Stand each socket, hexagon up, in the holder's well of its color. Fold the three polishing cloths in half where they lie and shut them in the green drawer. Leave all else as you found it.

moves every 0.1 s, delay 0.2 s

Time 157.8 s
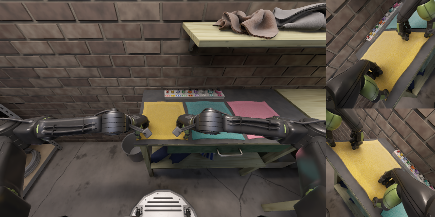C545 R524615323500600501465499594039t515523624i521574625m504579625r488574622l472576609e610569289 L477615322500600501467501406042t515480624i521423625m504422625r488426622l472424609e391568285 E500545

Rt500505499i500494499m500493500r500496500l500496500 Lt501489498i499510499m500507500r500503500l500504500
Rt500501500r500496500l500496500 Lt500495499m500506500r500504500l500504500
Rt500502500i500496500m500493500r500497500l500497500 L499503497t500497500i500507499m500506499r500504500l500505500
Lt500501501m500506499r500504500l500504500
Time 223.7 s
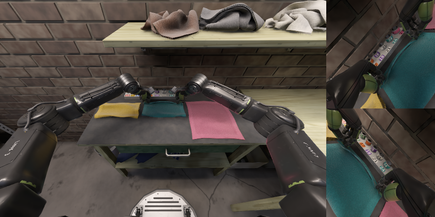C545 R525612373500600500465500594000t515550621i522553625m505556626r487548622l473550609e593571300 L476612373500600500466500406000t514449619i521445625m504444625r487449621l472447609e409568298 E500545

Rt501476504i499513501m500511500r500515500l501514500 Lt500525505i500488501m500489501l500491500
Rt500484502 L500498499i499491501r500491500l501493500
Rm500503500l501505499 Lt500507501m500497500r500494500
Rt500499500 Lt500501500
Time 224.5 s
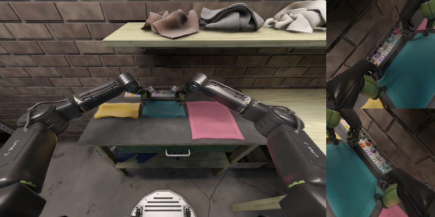C545 R525612373500600500465500594028t515525624i521568626m504568625r487568622l473571609e593570300 L476611373500600500466500406028t515475625i521432626m504431625r487431622l473430609e409568298 E500545

R500488506 L500488505
R500487505 L500487505
R500485503 L500485504
R500482501 L500482501
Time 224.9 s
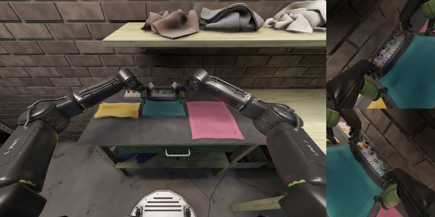C545 R525608376500600500465500594036t515522624i521573626m504573625r487572622l473575609e591568301 L476608375500600500466500406036t515478625i521428626m504427626r487427622l473425609e410566299 E500545

R500482499 L500483499
R500489499 L500489499
hold
hold
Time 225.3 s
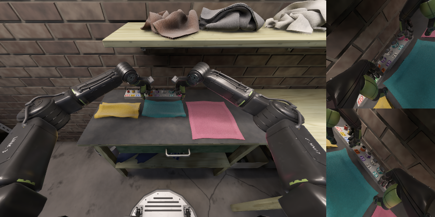C545 R525601377500600500466500594036t515521624i521573626m504573625r487572622l473575609e590565302 L476601376500600500466500406036t515478625i521428626m504427626r487427622l473425609e411563300 E500545

hold
hold
R501498489t500501500i500499499m500499500l500499500 L501498489t500499500i500501500m500501500r500501500l500501500
R503498480 L502497480e491497496
R504497475i500499500 L503497475
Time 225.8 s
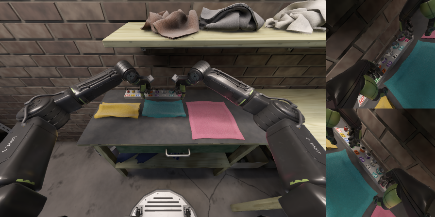C545 R525600377500600500465500594036t515521624i521573626m504573625r487572622l473575609e590565302 L476600377500600500466500406036t515478625i521428626m504427626r487427622l473425609e411562300 E500545

R503497474e515498492 L503497473
R503498472 L503499472
R503499470500500500500 L502500471
R503501468 L503501468
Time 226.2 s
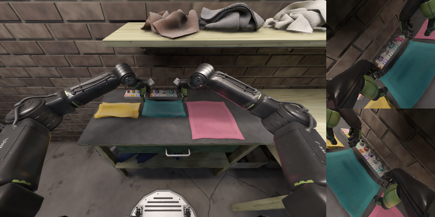C545 R527599368500600500465499594034t515522624i521572625m504572625r487572622l472574609e597565299 L477599367500600501466501406034t515478625i521429626m504428626r487428622l472426609e406562298 E500545

R503502466501500500500 L502502466501500500500
R502502465 L502502464501500499500
R501502464501500500500 L501502464e488500491
R501503464 L501502465501500500500
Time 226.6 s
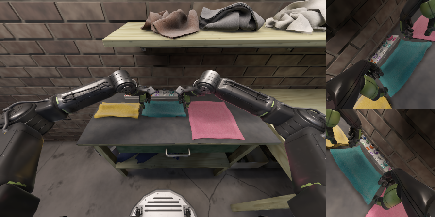C545 R528600352499600502466498594034t515522624i521571626m504572625r487572622l472574609e606567293 L478600352500600502466502406034t515478625i521429626m504428626r487428622l472426609e400564293 E500545

R502503466501500500500 L502502466501500500500
R502502467 L502503467
R502502469 L502502469500500500500
R501502472500500501500 L502502472
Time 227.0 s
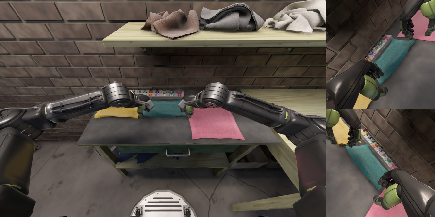C545 R529601339499600504466496594034t515522624i521571626m504572625r487572622l472574609e610568289 L479601339501600503466503406034t515478625i521429626m504428626r487428622l472426609e396564291 E500545

R501502474e508499492 L501501474501500499500
R501501475501500500500 L501501476
R501500478 L501501478
R500501487 L501501486
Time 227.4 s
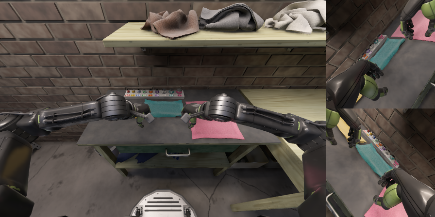C545 R530603326498600505466495594034t515522624i521571626m504572625r487572622l472574609e614568284 L480602326502600505467505406034t515478625i521429626m504428626r487428622l472426609e394566288 E500545

R500500496
hold
hold
hold
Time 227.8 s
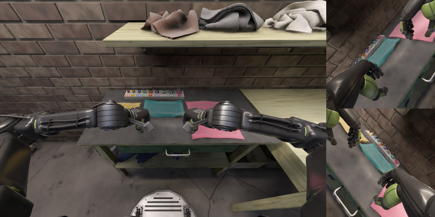C545 R530603321498600505466494594034t515522624i521571626m504572625r487572622l472574609e615569284 L480603321502600505467505406034t515478625i521429626m504428626r487428622l472426609e394567288 E500545

B500494500
B500483500
B499470500
B499459500
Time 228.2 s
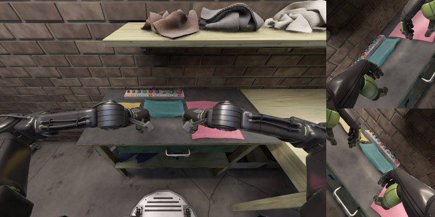C545 R530603321499600505466495594034t515522624i521571626m504572625r487572622l472574609e618569284 L481603321502600504467505406034t515478625i521429626m504428626r487428622l472426609e397567288 E500545

B499450500
B499443500
B499440500
L499499499 B499440501
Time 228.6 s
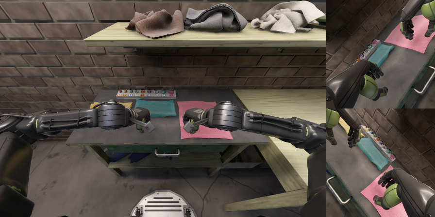C545 R531603321498600505466495594034t515522624i521571626m504572625r487572622l472574609e616569283 L481603321502600504467505406034t515478625i521429626m504428626r487428622l472426609e395567289 E500545

B499441501
R500499499 B499445500
B499451500
B499460500
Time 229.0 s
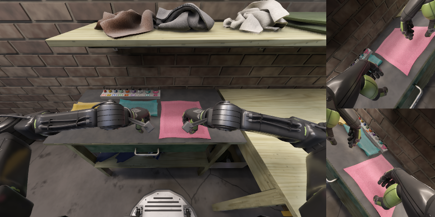C545 R530603321498600505466495594034t515522624i521571626m504572625r487572622l472574609e617569284 L480603321502600504467505406034t515478625i521429626m504428626r487428622l472426609e396567288 E500545

B500471500
B500483500
hold
hold
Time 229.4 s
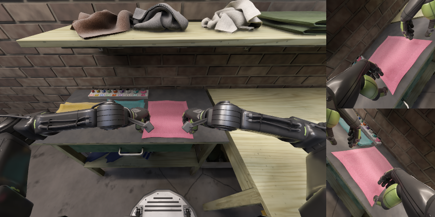C545 R529603321498600505466494594034t515522624i521571626m504572625r487572622l472574609e613569284 L479603321502600504467505406034t515478625i521429626m504428626r487428622l472426609e392567288 E500545

hold
hold
hold
hold
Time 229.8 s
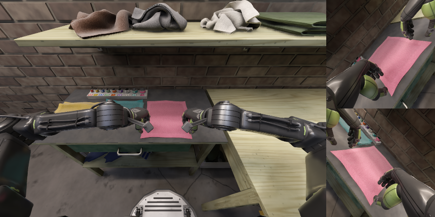C545 R530603321498600505466495594034t515522624i521571626m504572625r487572622l472574609e616569284 L480603321502600504467505406034t515478625i521429626m504428626r487428622l472426609e395567288 E500545

hold
hold
R499509499m500499500r500499500 L500509499m500501500l500501500
R498519499 L502519499
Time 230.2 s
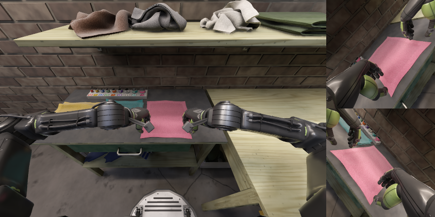C545 R530603321498600505466495594034t515522624i521571626m504572625r487572622l472574609e615569284 L480603321502600504467505406034t515478625i521429626m504428626r487428622l472426609e394567288 E500545

R499523499 L502524499501501500500
R499521499 L501521499
R500513498 L499513499500500500500
hold
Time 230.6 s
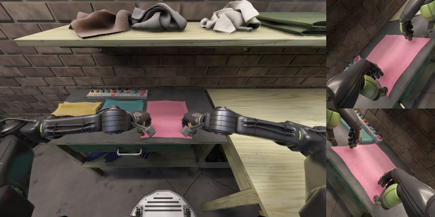C545 R530610321498600505466495594034t515522624i521571626m504571625r487571622l472574609e615572282 L481610321502600505466505406034t515478625i521429626m504429626r487428622l472427609e394571287 E500545

L500499499
hold
L500499499
R500501499 L500501499
R499502499 L500502499
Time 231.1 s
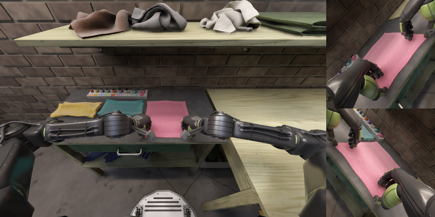C545 R530614321498600505466495594034t515522624i521571626m504571625r487571622l472574609e615574282 L481614321502600505466505406034t515478625i521429626m504429626r487428622l472427609e394573286 E500545

R499502499 L500502500
R500502500 L500502500
R500503500 L500502499
R500503499 L500503499
